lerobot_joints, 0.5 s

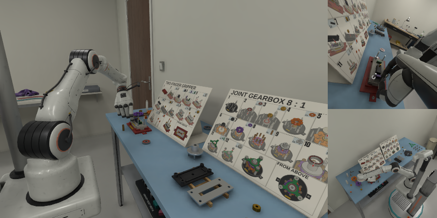R joints -57 42 69 -69 133 118, 447 395 31, 15 -11 -98, -28 -96 6, 1, tips 24 50 154, 26 82 157, 9 64 89, -14 61 79, -31 59 72. Torso joints 417. Base. Camera 163 -618 387, 43 86 -26, 89 -45 -1
{"j1.pos": -56.5, "j2.pos": 42.4, "j3.pos": 69.2, "j4.pos": -68.5, "j5.pos": 133.0, "j6.pos": 118.0, "grip.pos": 1, "thumb_x.pos": 24.4, "thumb_y.pos": 50.5, "thumb_z.pos": 153.8, "index_x.pos": 25.6, "index_y.pos": 82.1, "index_z.pos": 157.0, "middle_x.pos": 9.0, "middle_y.pos": 63.5, "middle_z.pos": 89.1, "ring_x.pos": -14.3, "ring_y.pos": 60.6, "ring_z.pos": 79.3, "little_x.pos": -31.1, "little_y.pos": 59.1, "little_z.pos": 72.5, "t1.pos": 417.5, "forward.pos": 0.0, "left.pos": 0.0, "turn_left.pos": 0.0}

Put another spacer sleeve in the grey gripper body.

{"j1.pos": -56.6, "j2.pos": 42.4, "j3.pos": 69.4, "j4.pos": -68.4, "j5.pos": 132.8, "j6.pos": 118.1, "grip.pos": 6, "thumb_x.pos": 24.4, "thumb_y.pos": 45.0, "thumb_z.pos": 154.8, "index_x.pos": 25.1, "index_y.pos": 88.3, "index_z.pos": 156.2, "middle_x.pos": 9.0, "middle_y.pos": 62.1, "middle_z.pos": 102.7, "ring_x.pos": -14.2, "ring_y.pos": 57.4, "ring_z.pos": 90.2, "little_x.pos": -30.0, "little_y.pos": 56.3, "little_z.pos": 80.3, "t1.pos": 417.5, "forward.pos": 0.0, "left.pos": -0.2, "turn_left.pos": 0.0}
